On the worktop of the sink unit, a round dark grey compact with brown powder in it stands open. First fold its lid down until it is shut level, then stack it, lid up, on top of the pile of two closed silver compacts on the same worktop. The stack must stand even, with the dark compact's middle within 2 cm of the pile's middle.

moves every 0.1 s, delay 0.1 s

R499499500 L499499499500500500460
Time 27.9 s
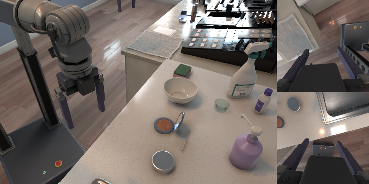C540 R470604350500600500425500434080e448542363 L485604543500600500425500434080e461542535

R501499501500499499500 L502499492499500500460
R505499503499496498500 L507499481497499500460
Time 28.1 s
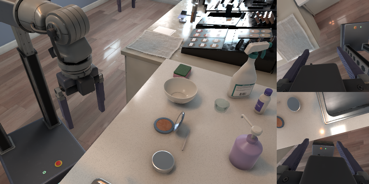C540 R470604350500600500425500434080e448542363 L486604542500600500425500434080e462542535

R510499505499493496500 L514498466495498500500
R514499507499490495500 L520498453494497500460
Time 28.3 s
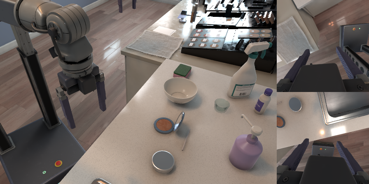C540 R472604351502600499428501431080e449542364 L488604536500600497426498433067e464542532

R517499509498489494500 L523498445492497500460
R517498510498488494500 L524497443492497500460
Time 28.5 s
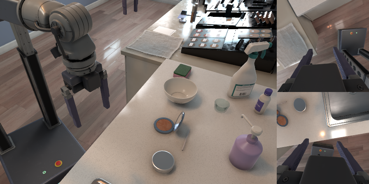C540 R475604353506600499434503425080e449542366 L493604525500600492427494432049e469542526

R517498510498489493500 L524497444492497500460
R517497511499489493500 L524496443491497499460
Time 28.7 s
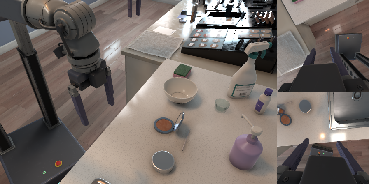C540 R479604355511599498440505420080e450542368 L499604515500599487428491431031e473542519

R517497512498489493500 L524495443491497499500
R517496512498488494500 L524494444491497500500
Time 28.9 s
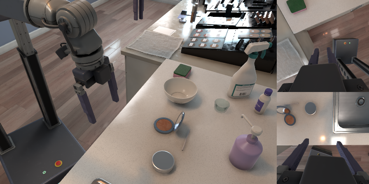C540 R483604357516599498447507416080e450542371 L504603503501598481430487430013e478542513

R517496513498488494500 L525494444492497500500
R517496514499489494500 L525494445492497500500
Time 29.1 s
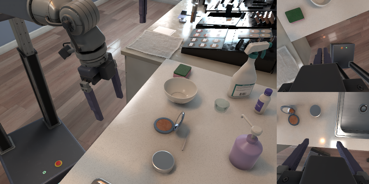C540 R486603360519598498454507411080e451542373 L509602492501597476431483429000e483542507

R517496514498489493500 L525494445492497499500
R516495515498488493500 L525493445491497499500
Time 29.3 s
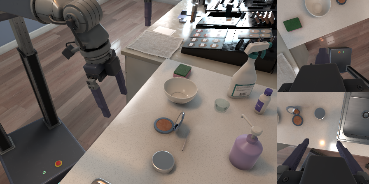C540 R490603363524597499461508408080e452542375 L514602482502596471433480429000e488542501

R516495515498488493500 L525492444491497500500
R515495515499489494500 L525492445491497500500
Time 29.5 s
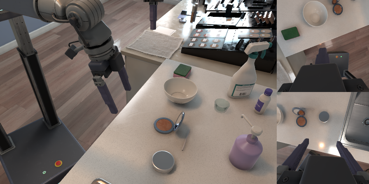C540 R493602366528596499470508405080e452542377 L520600471503594465434476429000e493542494

R516495516499489494500 L526492445491497500500
R516494517498488493500 L526491446492497499500
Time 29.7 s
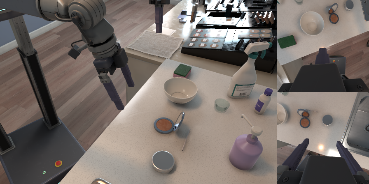C540 R496601369532595501477509403080e453542379 L525599460503592460436471429000e498542488

R515494518498488493500 L526491446492497499500
R514493518498489494500 L525490446492497500500
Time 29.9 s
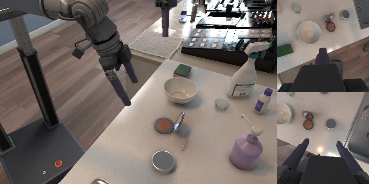C540 R500600373536593503486508401080e454542382 L531598449505589456437468429000e503542481

R514494519498489494500 L526489446491497500500
R514493519498489493500 L526489447491497500500
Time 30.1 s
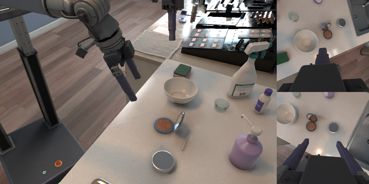C540 R503599377540592504494507400080e454541384 L536596438505587451438464430000e508541475

R514493520499488493500 L527489447491497499500
R513493520499488494500 L527488447492497499500
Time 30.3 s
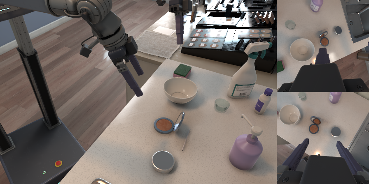C540 R506598381544590507502506400080e455542386 L542594428507584446440460431000e513542468

R513493520498488494500 L526488447492497500500
R512492520498489493500 L526488449492497500500
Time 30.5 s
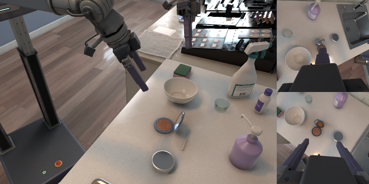C540 R508597385546588509510505401080e456542388 L548593418508581442441456432000e519542461

R512492522498489493500 L527487448492497500500
R511492522499489494500 L527486449491497499500
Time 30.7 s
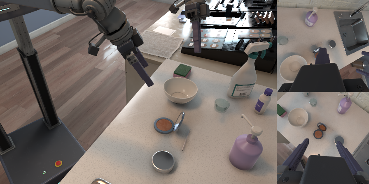C540 R511596389550586512518503402080e456542391 L554590407509578437443453433000e524542454

R509493519499490494500 L523487455492497499500
R507493515499492495500 L518490465494498499500
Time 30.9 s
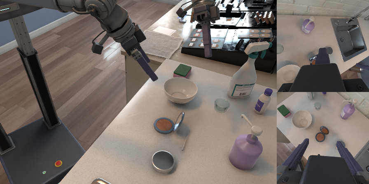C540 R513595393552584515525502403080e457542393 L559588398511574433444449435000e529542448

R503495510499495497500 L510493478496499500500
L504495491
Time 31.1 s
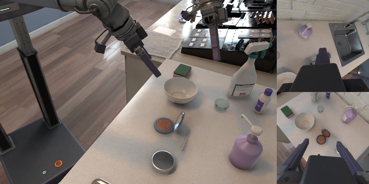C540 R515594395553583517529500404080e457542394 L562587393511572432444448436000e531542444

R499498501
hold
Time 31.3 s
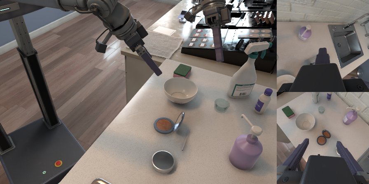C540 R515594396553583517530500405080e457542394 L562587392511572431444447436000e532542444

hold
hold
hold
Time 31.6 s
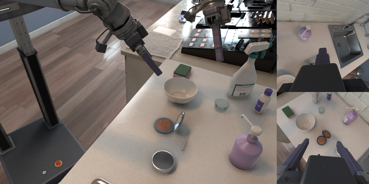C540 R515594396553583517530500405080e457542394 L562587392511572431444447436000e531542444

R497498500
hold
R497498499
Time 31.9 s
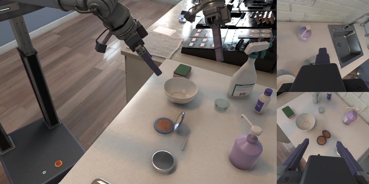C540 R514594396553583517530500405080e457542394 L562587392511572431444447436000e531542444

hold
hold
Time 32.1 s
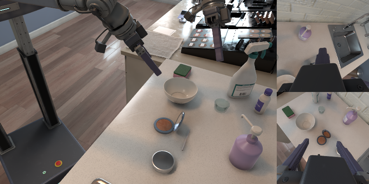C540 R514594395553583517530500405080e457542394 L562587392511572431444447436000e531542444

hold
R499499500 L498499500
R499502500e500504500 L498502500e499504500
R498506500e500508500 L498507500e500508500
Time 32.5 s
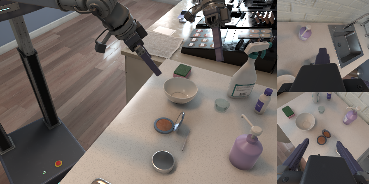C540 R514594395553583517530500405080e457542394 L562587392511572431444447436000e531542444

R498512500e499514500 L499512500e500514500
R498516500e500518500 L499516500e500518500
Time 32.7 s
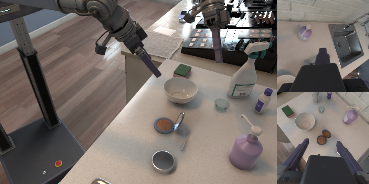C540 R514597396553583517530500405080e457544394 L562590392511572431444447436000e531544444

R499521500e501521500 L499521500e500521499
R499525500e502523500 L498525500e500523498
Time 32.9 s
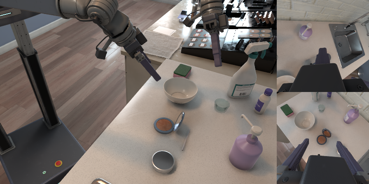C540 R514601395553583517530500405080e457549394 L562594392511572431444447436000e532549444

R499529500e504525501 L498529500e500525497
R498529500e504524501 L498529500e500524496
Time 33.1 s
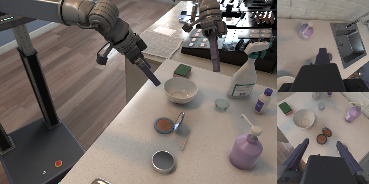C540 R514606395552584516530500405080e458554394 L562599392511572432444448435000e531554444

R498527500e501524500 L499527500e500524498
R498527500e501524500 L499526500e500524499
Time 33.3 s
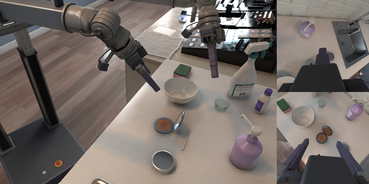C540 R514611395552584516530500405080e458559394 L562605392511573433444448435000e532559444

R499526500e501524500 L498526500e500524499
R499526500e500524500 L498525500e499524499
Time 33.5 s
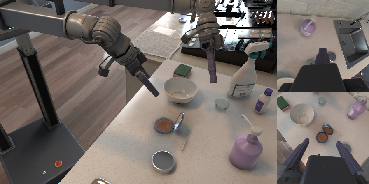C540 R514617395552584516530500405080e458564394 L562610392511573432444448435000e532564444

R499527500e501524500 L498527500e500524498
R498527500e501524500 L499527500e500524498
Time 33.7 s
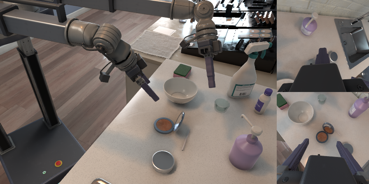C540 R514622395552584516530500405080e458569394 L562615392511573432444448435000e531569444

R498527500e501524500 L499527500e500524498
R498527500e500524500 L499526500e500524499
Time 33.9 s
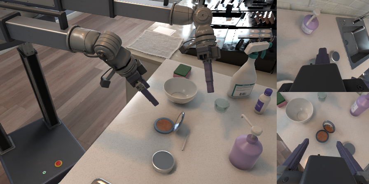C540 R514627396552584516530500405080e458574394 L562620392511573433444448435000e532574443

R499527500e501524500 L498526500e500524499
R499527500e501524500 L498526500e500524499
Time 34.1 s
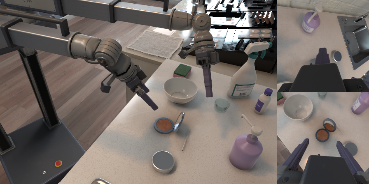C540 R514632396552584516530500405080e458579394 L562625392511573433444448435000e532579443

R499526500e500524500 L499526500e500524499
R498526500e499524500 L499525500e500524500
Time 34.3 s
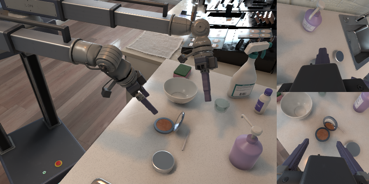C540 R514637396552584516530500405080e458584394 L562630392511573433444448435000e532584443

R498526500e500524500 L499526500e500524499
R499527500e501524500 L499526500e500524499
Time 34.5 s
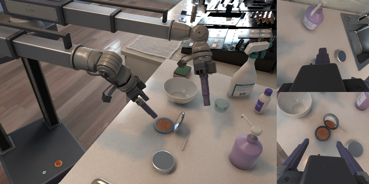C540 R514641396552584516530500405080e458589394 L562635392511573432444448435000e532589444

R499527500e501524500 L499526500e500524499
R499527500e501524500 L498526500e500524499
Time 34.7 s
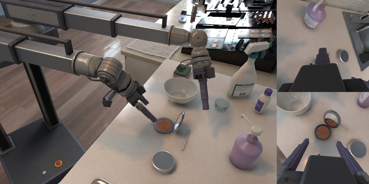C540 R514647396552584516530500405080e458594394 L562640392511573433444448435000e532594443

R498526500e500524500 L498525500e499524499
R498525500e500524500 L498525500e500524500
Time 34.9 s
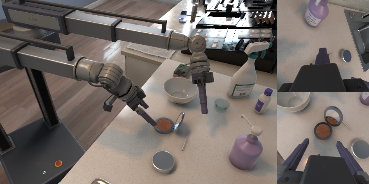C540 R514652396552584516530500405080e458599394 L562645392511573432444448435000e532599444

R499524500e499524499 L499524500e500524500
R499522500e498524499 L499522500e500524501
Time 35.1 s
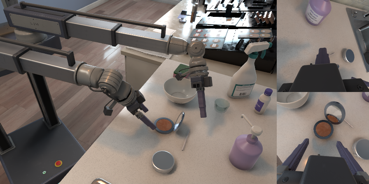C540 R514656396552584516530500405080e458604394 L562650392511573432444448435000e532604444

R499518500e497522499 L499518500e499522502
R498512500e498515499 L499512500e499515501
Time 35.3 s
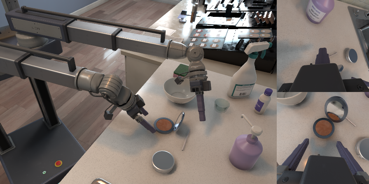C540 R514661396553583517530500404080e457608394 L562654392511572431444447436000e531608444

R499506500e500508499 L499505500e500508500
hold
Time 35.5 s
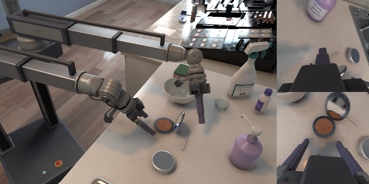C540 R514662396553583517530500405080e457610394 L562655392511572431444447436000e531610444

hold
hold
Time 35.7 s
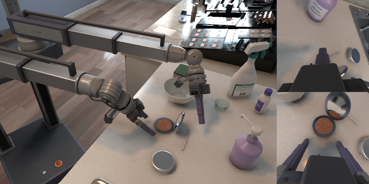C540 R514663396553583517530500405080e457610394 L562656392511572431444447436000e531610444

R510504503498500505500 L494502501503500500500
R520509505497500509500 L488506501505500500500
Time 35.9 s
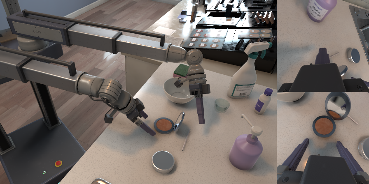C540 R515663396552584516530500405080e459610394 L562656393511572432444448435000e531610444

R525510507497500510500 L479506500505500500500
R521507506498500508500 L474503500503500500500
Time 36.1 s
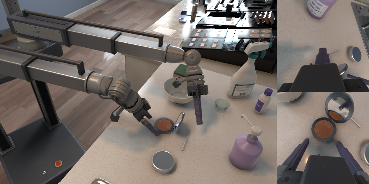C540 R521666397546588514530500405080e468610396 L559658393511575435444450433000e528610443

R514503505 L472498502500500500500
R508500503499500502500 L474494505498500500500
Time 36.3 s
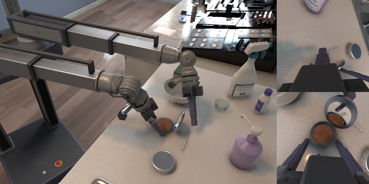C540 R524667399542590513530500405080e473610398 L553658393511575435444451433000e523610443

L471491508496500499500
L467490510495500499500
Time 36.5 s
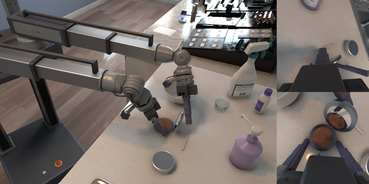C540 R525667399542590513530500405080e475610398 L548657394511573433444449434000e517610445

L464491511496500499500
L465495511
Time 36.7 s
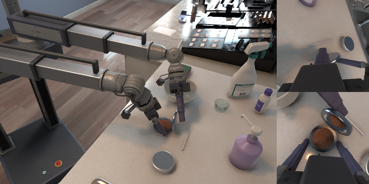C540 R525667399542590513530500405080e475610398 L541655396512571431444447436000e510610449

L466502510502500501500
R498497499501500499500 L468508510506500501500
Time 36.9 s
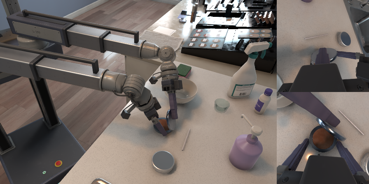C540 R525667399542590513530500405080e475610398 L534655398512572431444448436000e503610451

R498496499501500498500 L475512508510500502500
R497496499 L483514505511500502500
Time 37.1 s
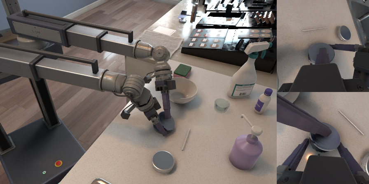C540 R525667399543589513530500405080e474610398 L529658400511576436445451433000e499610450

L490513502511500502500
L494512501510500501500
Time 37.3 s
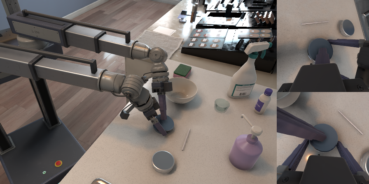C540 R525666399543589514530500405080e473610398 L527661400510581442446455429000e498610447

R498499500 L497510501509500501500
R497499499500500499500 L498507501507501501500
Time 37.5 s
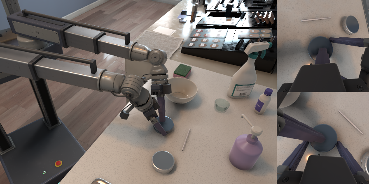C540 R524666399543589513530500405080e473610398 L527663401510584447446459426000e498610445

L499498501499501500500
L502490502491501499500
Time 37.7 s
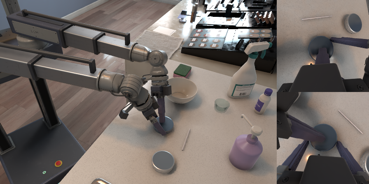C540 R524666399544589514530500405080e472610398 L526663401509584447446460426000e498610444

R502500500 L515484505488500498500
R502498500 L526484508489500498500
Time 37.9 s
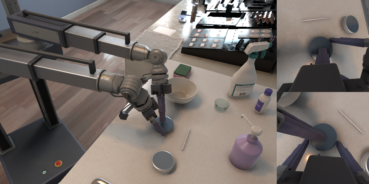C540 R524666399544589514530500405080e473610398 L528661401510580440445454430000e499610449

R502498501 L532488509493500499500
R502498501 L528493508
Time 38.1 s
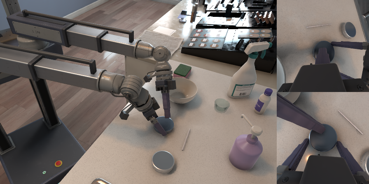C540 R525666399544589514530500405080e473610398 L535658403511576436444451433000e504610453

L517496505499500500500
L506498502
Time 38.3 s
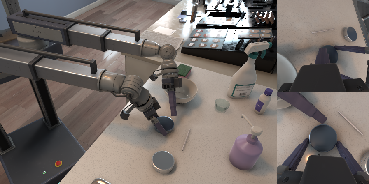C540 R525666399544589514530500405080e474610398 L539658405511575435444450433000e509610454

hold
hold
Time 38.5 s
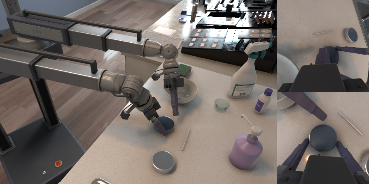C540 R525666399544589514530500405080e474610398 L540658405511575435444450433000e509610454

L498498500
hold
R499499500500500500492
hold
